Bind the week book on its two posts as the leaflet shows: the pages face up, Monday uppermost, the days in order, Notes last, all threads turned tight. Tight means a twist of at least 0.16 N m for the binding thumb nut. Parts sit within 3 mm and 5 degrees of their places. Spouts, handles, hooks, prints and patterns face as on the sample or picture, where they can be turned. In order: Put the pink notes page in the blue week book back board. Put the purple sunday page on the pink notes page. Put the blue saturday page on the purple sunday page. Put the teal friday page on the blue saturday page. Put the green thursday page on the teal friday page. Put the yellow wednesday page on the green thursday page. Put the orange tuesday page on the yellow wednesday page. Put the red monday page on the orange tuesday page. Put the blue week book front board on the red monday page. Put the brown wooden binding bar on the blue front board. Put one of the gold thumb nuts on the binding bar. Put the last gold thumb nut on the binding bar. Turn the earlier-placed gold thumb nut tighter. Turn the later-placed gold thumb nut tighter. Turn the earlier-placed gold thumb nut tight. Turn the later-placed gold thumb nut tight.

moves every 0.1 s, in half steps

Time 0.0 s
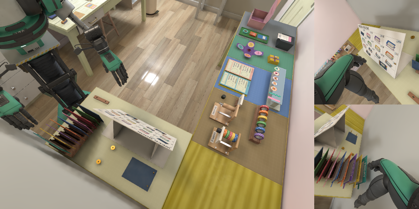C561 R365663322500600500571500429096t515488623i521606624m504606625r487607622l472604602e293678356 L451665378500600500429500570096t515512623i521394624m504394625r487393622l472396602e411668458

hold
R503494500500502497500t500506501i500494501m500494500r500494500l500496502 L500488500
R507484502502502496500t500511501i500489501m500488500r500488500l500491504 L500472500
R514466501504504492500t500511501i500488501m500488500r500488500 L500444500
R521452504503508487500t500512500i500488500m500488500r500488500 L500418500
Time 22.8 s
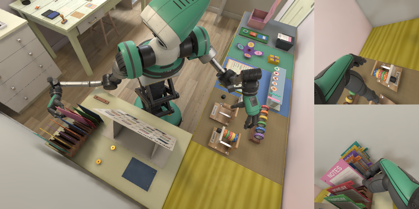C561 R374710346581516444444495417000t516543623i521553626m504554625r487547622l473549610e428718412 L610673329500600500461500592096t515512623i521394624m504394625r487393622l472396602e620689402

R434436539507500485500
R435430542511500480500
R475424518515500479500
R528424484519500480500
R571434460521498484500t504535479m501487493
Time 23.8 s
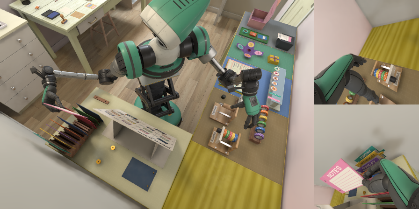C561 R389680339585510449448532420000t516543623i521553626m508554625r487547622l473549610e423714418 L610673329500600500461500592096t515512623i521394624m504394625r487393622l472396602e620689402

R600476447519496490500t504535479m497486493
R601482449519496490500
R602488451520496488500
R603496453523494485500
R602508454527492483500
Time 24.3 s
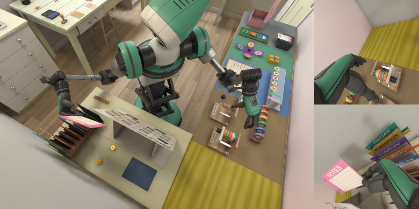C561 R415676326588510454456551426000t516543623i521553626m508554626r487547622l473549610e424714418 L610673329500600500461500592096t515512623i521394624m504394625r487393622l472396602e620689402

R600518453528490482500
R589528451529490480500
R577536450531488478500m497485492
R564540447532488480500
R554542443532486480500
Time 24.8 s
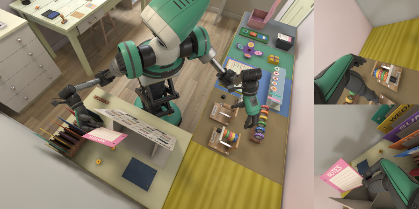C561 R438683314594505465474575439000t517543623i521553626m509553626r487547622l473549610e420712413 L610673329500600500461500592096t515512623i521394624m504394625r487393622l472396602e620689402

R545542441531486481500e474488443
R542544439531486481500t504535479m496485491
R542546436532488483500
R545550436534488487500
R553552442536494494500m499486492
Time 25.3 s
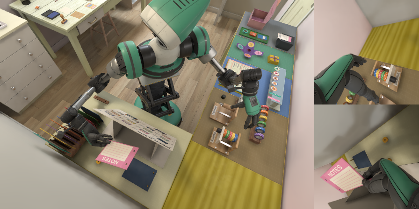C561 R450694299597498477493592461000t516543623i521553626m506553625r487547622l473549610e413708397 L610673329500600500461500592096t515512623i521394624m504394625r487393622l472396602e620689402

R560554449538500500500
R566552461536504509500m500487493
R570550472536508516500m502489494
R568546483530512520500
R564544491526512522500
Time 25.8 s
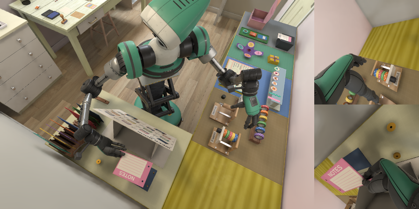C561 R467708289596513475485599493000t516543623i521553626m505554626r487547622l473549610e409701384 L610673329500600500461500592096t515512623i521394624m504394625r487393622l472396602e620689402

R551538495519510518500m500487493
R533534498513508513500
R516522500506504508500
R506510502503502503500
hold
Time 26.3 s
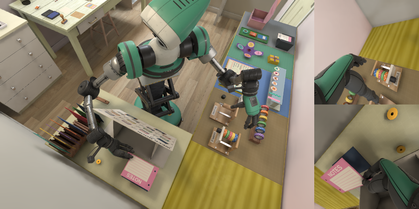C561 R475716288593525472475597504000t516543623i521553626m505554626r487547622l473549610e408697379 L610673329500600500461500592096t515512623i521394624m504394625r487393622l472396602e620689402

hold
hold
hold
R498500499502500504500
R497502500504502508500
R496504499504502511500
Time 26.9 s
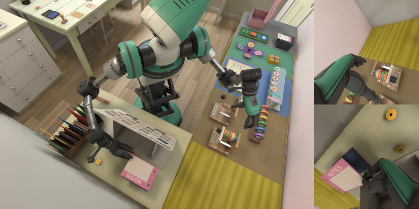C561 R474717288592528471472596506000t516543623i521553626m505554626r487547622l473549610e407696379 L610673329500600500461500592096t515512623i521394624m504394625r487393622l472396602e620689402

R497508500504502511500
R498512499504500508500
R498514499502500504500
R498516499
R500514500
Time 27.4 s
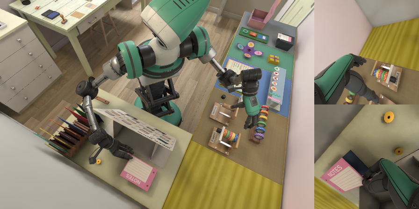C561 R474720288590534472467594508000t516543623i521553626m505554626r487547622l473549610e407695377 L610673329500600500461500592096t515512623i521394624m504394625r487393622l472396602e620689402

R499514502
R499512502
hold
hold
hold
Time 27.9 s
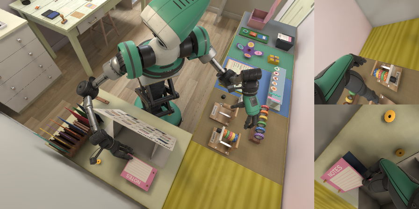C561 R474723288590534472467594508000t516543623i521553626m505554626r487547622l473549610e407695378 L610673329500600500461500592096t515512623i521394624m504394625r487393622l472396602e620689402

R500502500500500503500t502519492i499487495m500493497
R501504498t499500500i500499500m500499500
R503506500502500504500t500499500i500501500m500501500r500501500l500501500
R503506500503502505500t500499500i500501500m500502500r500502500l500502500
R502508501t500499499i500502499m500503499r500503500l500503500
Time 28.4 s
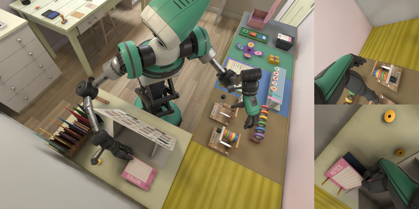C561 R474724288588538472464593510001t516540624i521556627m506556626r487548622l473551609e407694376 L610673329500600500461500592096t515512623i521394624m504394625r487393622l472396602e620689402

R500508500502500504500t500498499i500502499r500504500l500504500
R501508498503500505500t499495500i499506499m500504500r500508500l500507500
R501506498503500505500t499495501i499504499m499503500r500508500l500510500
R503506500504496508500i500502500r500508500l499508500
R503504500504492511500l500505500
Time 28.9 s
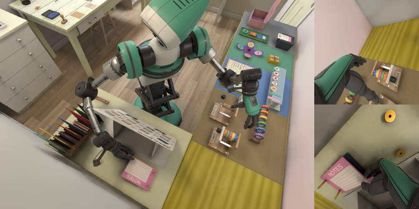C561 R474726288587543474459590512010t515535624i521561625m505560625r487558622l472561609e407693374 L610673329500600500461500592096t515512623i521394624m504394625r487393622l472396602e620689402

R501502498507488516500m499500500
R496502499509486518500i500499500
R482500506507490514500
R469500516504494508500
R461496522e480484525
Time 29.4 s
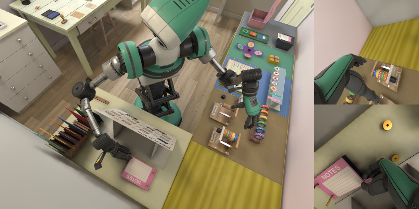C561 R470727290583554484448584512010t515534624i521560626m504560625r487560622l473562609e406688370 L610673328500600500461500592096t515512623i521394624m504394625r487393622l472396602e620689402

R461490522e482488529
R465480518
R470468514
R467450509495496493500
R457436506489490488500
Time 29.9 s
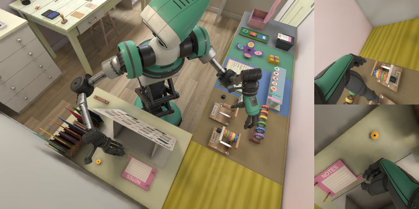C561 R461719293585551484450586510010t515534624i521560626m504560625r487560622l473562609e403687377 L610673329500600500461500592096t515512623i521394624m504394625r487393622l472396602e620689402

R444422506481486485500
R437412508477484484500
R433410515473484483500
R435410522470486486500
R435412532468490489500e505522532
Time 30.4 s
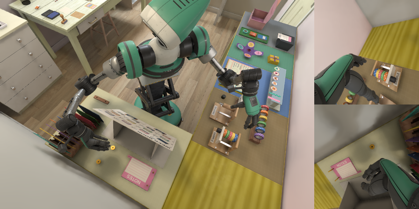C561 R445696297592536485462591484010t515534624i521560626m504560625r487560622l473562609e404693384 L610673329500600500461500592096t515512623i521394624m504394625r487393622l472396602e620689402

R435416542468492492500e495508540
R433422551467494496500e492500551
R429426553466494498500e494498552
R423434553466496498500e494496555
R414446551466496498500e494496555
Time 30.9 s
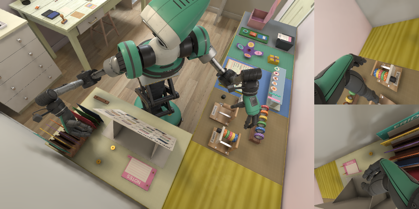C561 R426677310594528480466583456010t515534624i521560626m504560625r487560622l473562609e403694397 L610673329500600500461500592096t515512623i521394624m504394625r487393622l472396602e620689402

R404458548467496499500e498496547
R399468544467496499500e498494540
R396478539467498499500e499492533
R391486535468498497500e500498516
R389494531470498499500e499496502
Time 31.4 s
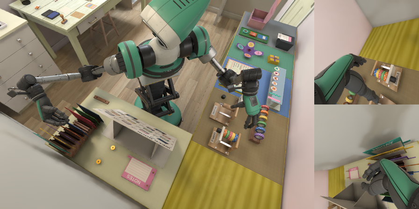C561 R399670321595520475468567433010t515534624i521560626m504560625r487560622l473562609e402693406 L610673329500600500461500592096t515512623i521394624m504394625r487393622l472396602e620689402

R389504528470498502500e492486506
R389510528469500503500e491482505
R390518527468502505500
R393528523467504506500
R400542521465508508500
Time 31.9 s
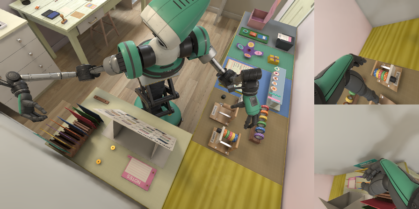C561 R373674327594516470466547418010t515534624i521560626m504560625r487560622l473562609e400690405 L610673329500600500461500592096t515512623i521394624m504394625r487393622l472396602e620689402

R416556517464512509500
R436566512464514509500
R458576507466516511500
R475584505467516512500
R490586502469518513500
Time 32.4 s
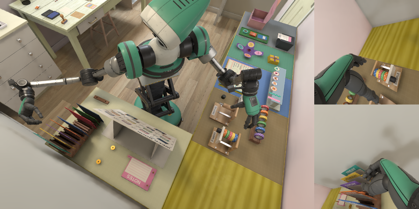C561 R358694329587511453452513413010t515534624i521560626m504560625r487560622l473562609e404696402 L610673329500600500461500592096t515512623i521394624m504394625r487393622l472396602e620689402

R501580498471518510500
R514560493478514508500
R519538492486508504500
R515516494495504503500
hold
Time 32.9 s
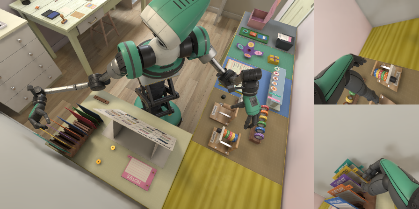C561 R360705327582508444444499417010t515534624i521560626m504560625r487560622l473562609e413707402 L610673329500600500461500592096t515512623i521394624m504394625r487393622l472396602e620689402

hold
R500500500
R501500498
R512504495
R525506492
R533504488
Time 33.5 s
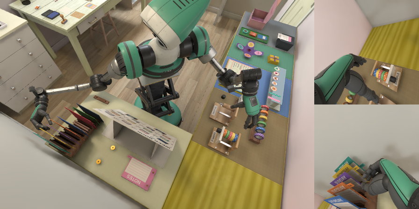C561 R363706326582509444444499417010t515534624i521560626m504560625r487560622l473562609e415709402 L610673329500600500461500592096t515512623i521394624m504394625r487393622l472396602e620689402

R537500484
R535500482
R531500484
R518498491
hold
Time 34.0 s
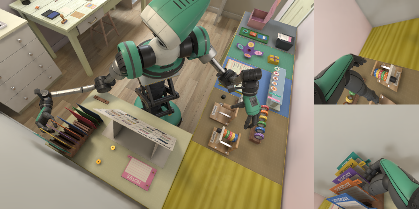C561 R371706323582509444444499417010t515534624i521560626m504560625r487560622l473562609e420714403 L610673329500600500461500592096t515512623i521394624m504394625r487393622l472396602e620689402

hold
R500500500
Rt500502500i500497500m500497500r500497500l500497500
Rt500505500i500494500m500495500r500495500l500495500
Rm500495500r500495500l500495500
Rt500504500i500494500m500494500r500495500l500494500
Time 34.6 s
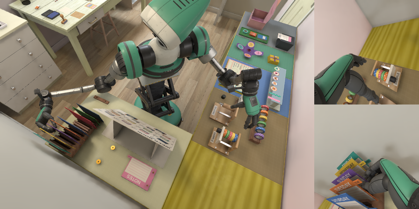C561 R371706322582509444444499417002t515538624i521555626m504556626r487556622l473558609e420714403 L610673329500600500461500592096t515512623i521394624m504394625r487393622l472396602e620689402

R500500500499500502500t500504500i500495500m500495500r500495500l500495500
R500500500496500502500t501507498i500495498m500498499r500494500l500494500
R498498499492500504500t503523490i499488494m501495496r501496498
Rt505537479i498481489m501491494r501494497
Rt506539476i498478488m501490494r501493497
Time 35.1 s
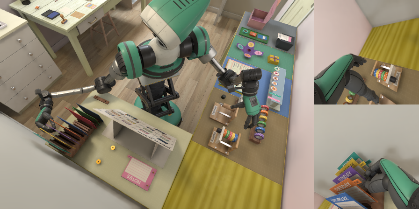C561 R370706322582508443444494417000t516542624i521554625m504553625r487551622l472551610e421715402 L610673329500600500461500592096t515512623i521394624m504394625r487393622l472396602e620689402

Rt505538477i497476487m501489494r501495498l500498500
Rt505537478
Ri498475487r501494497
hold
R500498503
hold
R500498503
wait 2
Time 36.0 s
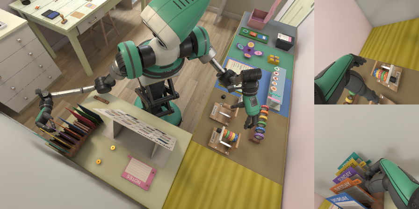C561 R370706322582508443444494418000t516542624i522553625m506553625r487551622l472549610e421715402 L610673329500600500461500592096t515512623i521394624m504394625r487393622l472396602e620689402

R489490507
R478482511
R476470514
R480462512
R482452509e478480508
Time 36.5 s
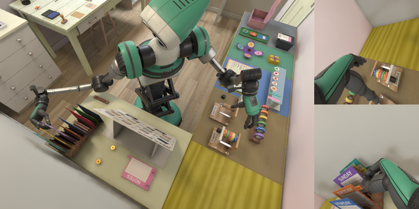C561 R366699325582508443444494418000t517542624i522554626m506552624r487550621l472549610e417712402 L610673329500600500461500592096t515512623i521394624m504394625r487393622l472396602e620689402

R480450512
R457452524498502496500
R432458535498504493500
R432452532502506488500
R456440519507506485500
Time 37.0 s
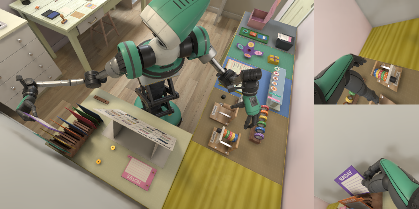C561 R353687331581504441441498419000t517542624i521554626m506552624r487549621l472549610e408702402 L610673329500600500461500592096t515512623i521394624m504394625r487393622l472396602e620689402

R509434489513502487500
R559436463516500490500
R587444447516498490500
R593450447516496490500
R596454446516496493500
